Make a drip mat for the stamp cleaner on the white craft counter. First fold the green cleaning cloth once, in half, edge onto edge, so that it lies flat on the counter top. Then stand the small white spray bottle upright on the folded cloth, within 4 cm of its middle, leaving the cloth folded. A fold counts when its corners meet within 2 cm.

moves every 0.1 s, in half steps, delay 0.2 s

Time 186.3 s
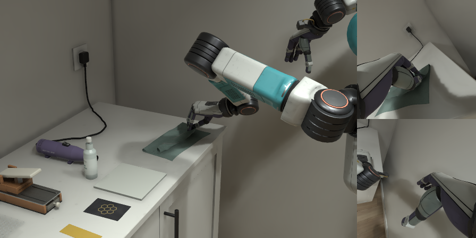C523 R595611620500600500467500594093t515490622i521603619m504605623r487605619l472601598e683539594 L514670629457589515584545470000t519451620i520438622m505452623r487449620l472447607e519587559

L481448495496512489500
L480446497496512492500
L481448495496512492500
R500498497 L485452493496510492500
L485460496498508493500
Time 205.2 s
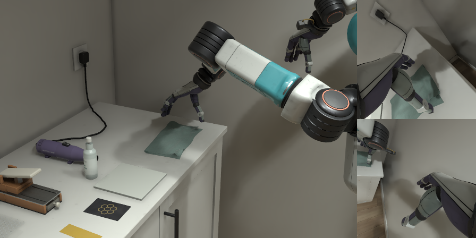C523 R595611620500600500467500594093t515490622i521603619m504605623r487605619l472601598e683539593 L505665638493598483592500460093t515521617i521390615m504388619r488388616l472392594e523582561

Lt500495502i500502501m500501500
Lt500499501i500501500
Lt500499501
Li500499500
L501498506i500499500e497510500
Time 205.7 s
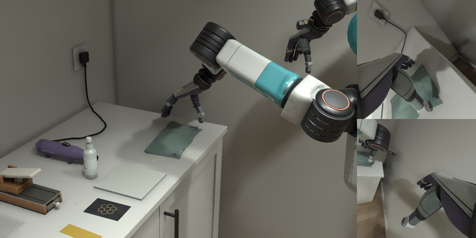C523 R595611619500600500466500594093t515490622i521603619m504605623r487605619l472601598e683539593 L505665638492598482592500461093t515517619i521391616m504389620r488388616l472393595e523582562

L502498507
hold
R500498497 L500498497
hold
L498500499
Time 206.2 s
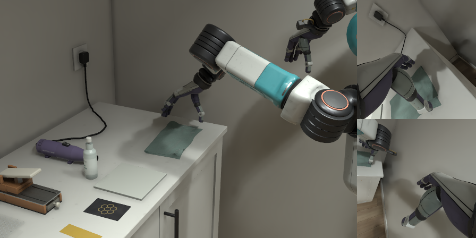C523 R595611620500600500467500594093t515490622i521603619m504605623r487605619l472601598e683539593 L506665639492598482592500460093t515516619i521390616m504389620r488388616l472393595e523583562

L500508500
L500520500500500497500
L498528499
L497526500500500497500
L500520500
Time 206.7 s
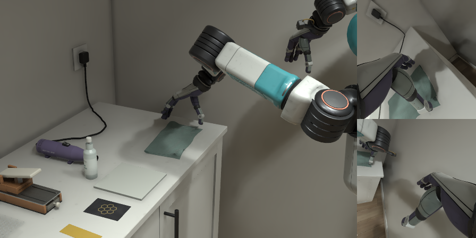C523 R595611619500600500467500594093t515490622i521603619m504605623r487605619l472601598e683539593 L505669639494598482592499460093t515516619i521390616m504389620r488388616l472393595e522585563

L501518498
L501512498
L500504500
Lm500499500
hold
